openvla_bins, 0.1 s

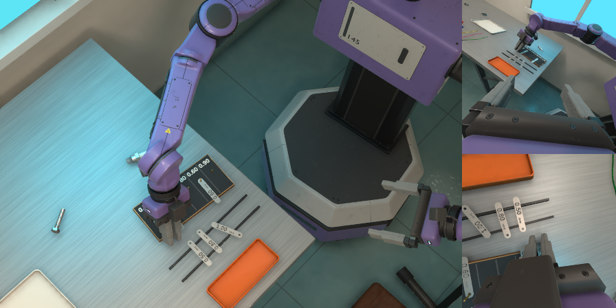R -131 182 1707, 6 80 60, -73 45 -52, 12. L 304 112 1546, -86 -14 48, 31 -90 29, 94. Camera 1654, 5 -42 -90

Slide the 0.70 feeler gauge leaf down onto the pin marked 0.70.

128 128 128 128 128 128 21 128 128 128 128 128 128 255
